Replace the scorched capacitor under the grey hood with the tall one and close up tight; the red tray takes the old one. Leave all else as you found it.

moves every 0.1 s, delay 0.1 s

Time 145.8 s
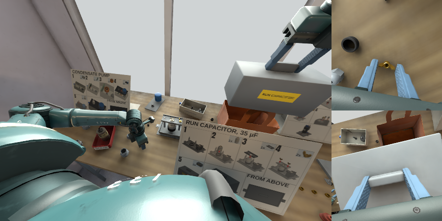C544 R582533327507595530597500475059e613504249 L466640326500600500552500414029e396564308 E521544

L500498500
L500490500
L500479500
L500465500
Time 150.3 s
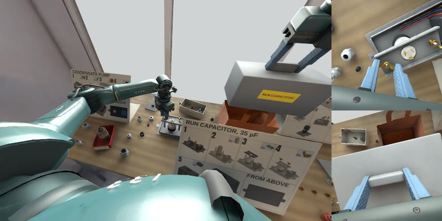C544 R582532327507595530597500475059e613504249 L497618358500600500559500419028e428562327 E521544

L491499494
L481498491
L479499501500497500500
L483500515500494500500
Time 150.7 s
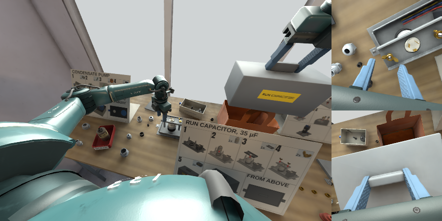C544 R582532327507595530597500475059e613504249 L492618356500600500560500420044e424562326 E521544

L489501521500493500500
L494500518500493500500
L501500514500493500500
L508500511500493500500
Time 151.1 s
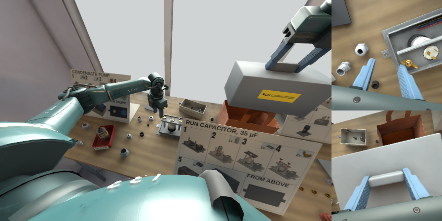C544 R582533327507595530597500475059e613504249 L488618363500600500568500426044e422561325 E521544

L512500510500492500500
L514500510501492500500
L515500502500492500500
L515500492500493500500
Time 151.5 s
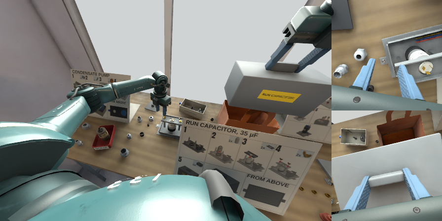C544 R582533327507595530597500475059e613504249 L493618367500600500575500434044e428561327 E521544

L510499485500493500500
L505499481500493499500
L497500481500493499500
L492501483500493500500
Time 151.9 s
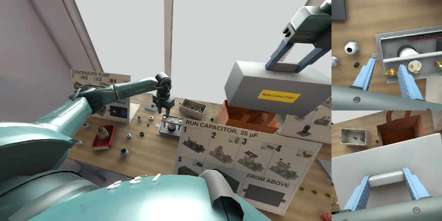C544 R582533327507595530597500475059e613504249 L495618361500600500582500442044e429562327 E521544

L487501485500493500500
L484500489500493500500
L482500497499492500500
L483500505499492500500
